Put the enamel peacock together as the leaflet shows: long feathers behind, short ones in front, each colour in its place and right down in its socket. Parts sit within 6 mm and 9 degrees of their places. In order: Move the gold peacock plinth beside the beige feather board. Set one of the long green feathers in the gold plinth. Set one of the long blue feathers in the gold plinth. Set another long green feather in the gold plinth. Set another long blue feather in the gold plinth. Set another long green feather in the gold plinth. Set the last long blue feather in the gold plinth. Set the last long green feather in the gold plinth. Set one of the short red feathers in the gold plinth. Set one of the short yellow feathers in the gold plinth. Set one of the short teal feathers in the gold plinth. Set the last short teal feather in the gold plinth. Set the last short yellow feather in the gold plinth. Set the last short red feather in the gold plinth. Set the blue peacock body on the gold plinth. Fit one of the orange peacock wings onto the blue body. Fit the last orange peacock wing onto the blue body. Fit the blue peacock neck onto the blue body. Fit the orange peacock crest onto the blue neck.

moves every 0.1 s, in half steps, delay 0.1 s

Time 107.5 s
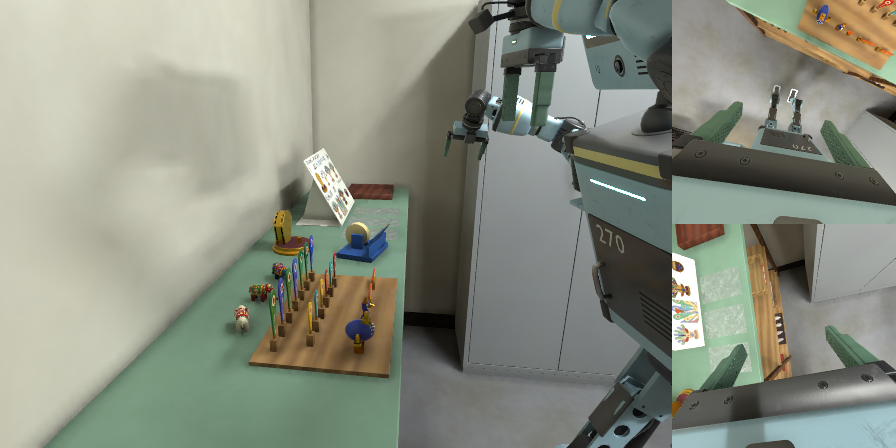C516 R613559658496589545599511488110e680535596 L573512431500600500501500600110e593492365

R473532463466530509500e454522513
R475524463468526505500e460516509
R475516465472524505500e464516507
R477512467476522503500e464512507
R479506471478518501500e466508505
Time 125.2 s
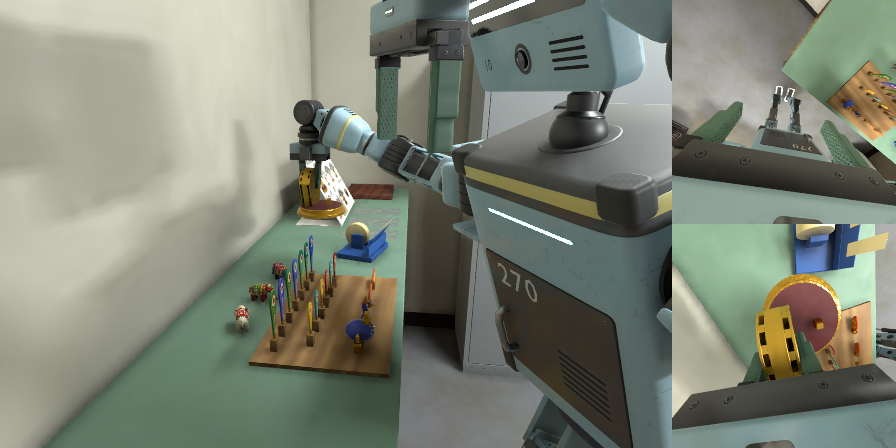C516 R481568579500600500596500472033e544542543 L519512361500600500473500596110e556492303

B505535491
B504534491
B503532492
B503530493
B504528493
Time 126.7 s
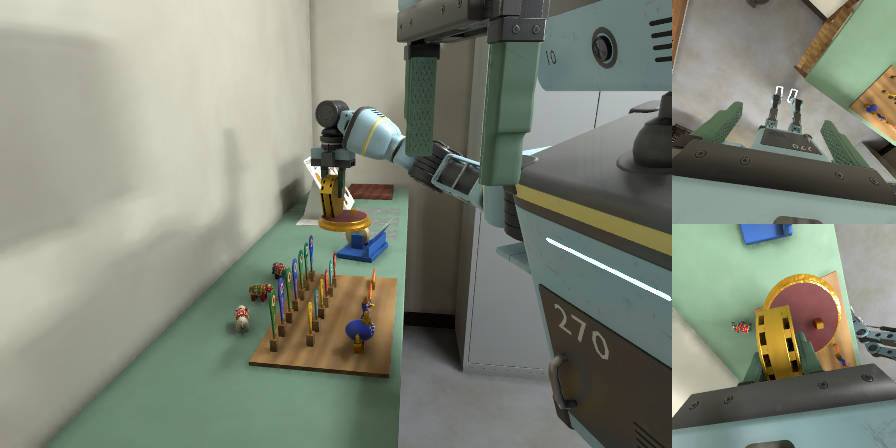C516 R497568549500600500594500466033e557542509 L520512329500600500480500598110e554492269

hold
hold
R502484492
R497486474
R492488450500498498500
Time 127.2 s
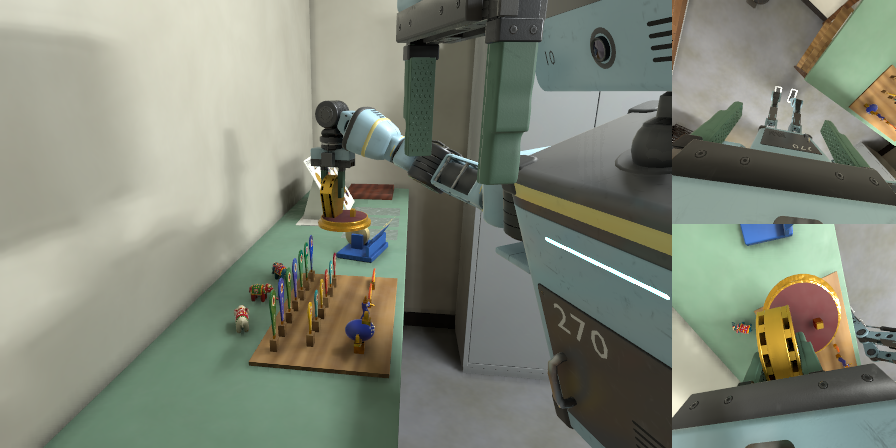C516 R497568549500600500594500466033e557542509 L520512329500600500480500598110e554492269

R489486420500496498500
R487484398498496498500
R484486386498494498500
R484486384500494498500
R484486388500496498500
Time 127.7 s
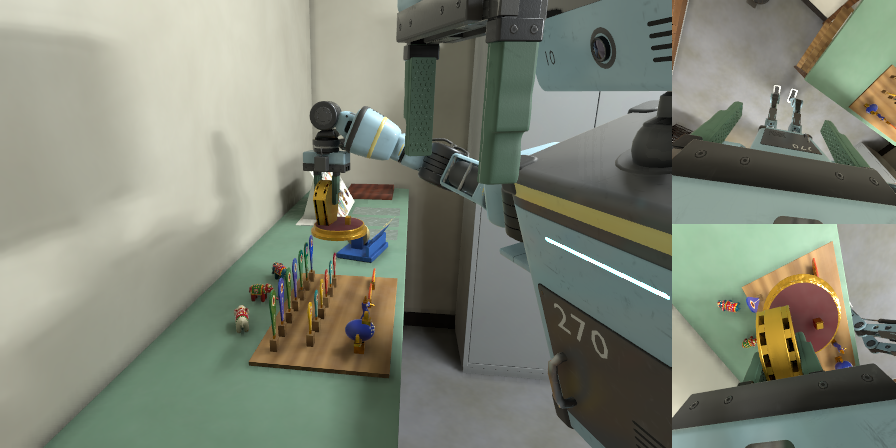C516 R493568528500600499595500469033e564541511 L520512329500600500480500598110e554492269

R482486389498496498500
R480486389498494498500
R480486389500494498500
R480486387500494498500
R482488389
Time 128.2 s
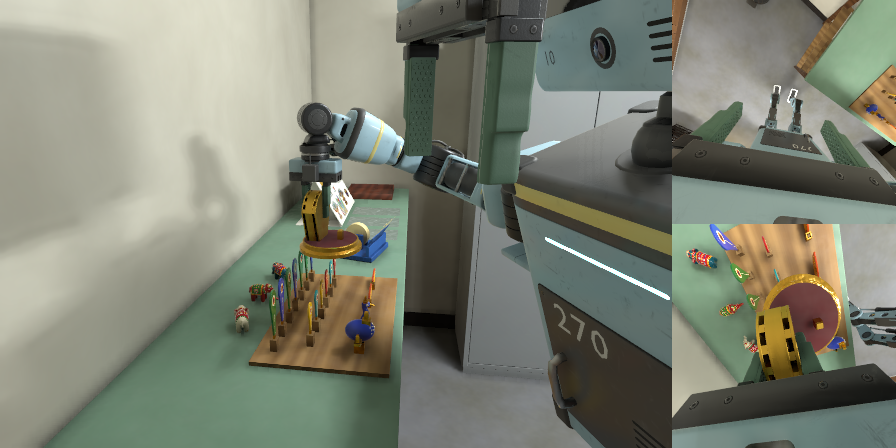C516 R488568497500600500596500473033e559542510 L520512329500600500480500598110e554492269

R482490387498496498500
R480492389498494498500e445508478
R480498389
R481502393500496498500
R482512391500494498500
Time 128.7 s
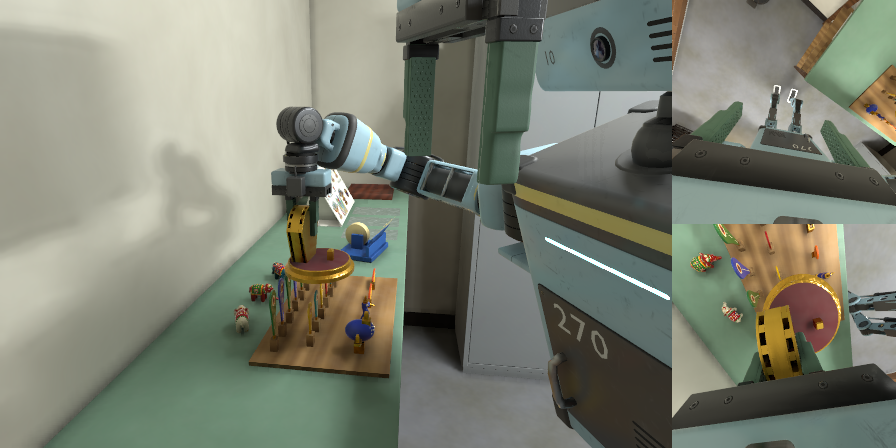C516 R483570467500600499597500476033e544545504 L520512329500600500480500598110e554492269

R483518393e439510460
R483526399498496498500e445506460
R483534403500494498500e447510458
R485546408e448518454
R487556414500496496500e455526455
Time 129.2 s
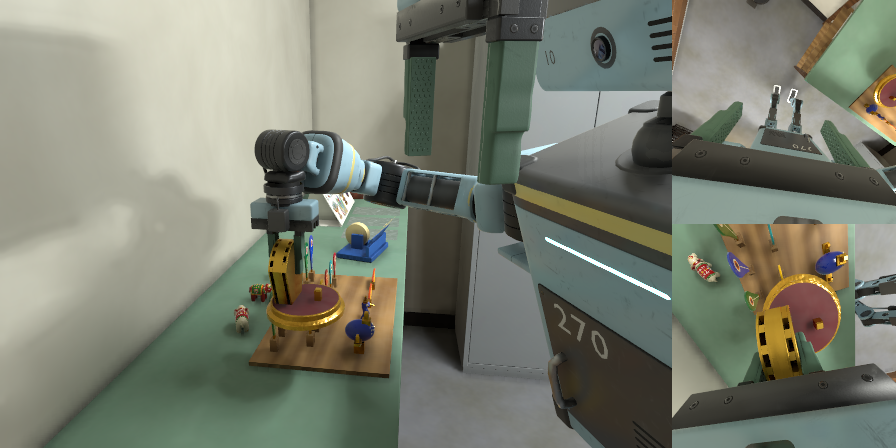C516 R477579438500600500598500481033e528549493 L520512329500600500480500598110e554492269

R488566424e463530459
R490572438e473534465
R493566460500498498500e485530476
R497556478e494524486
R500544492e498518494
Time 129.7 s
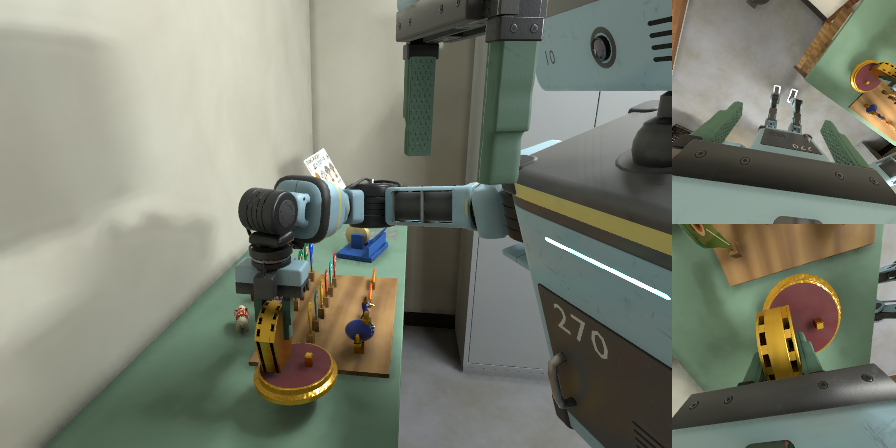C516 R474601420500600499599500483033e519558483 L520512329500600500480500598110e554492269

R502530498e502512500
R500508500e502504500
Re500498500
hold
R504488500
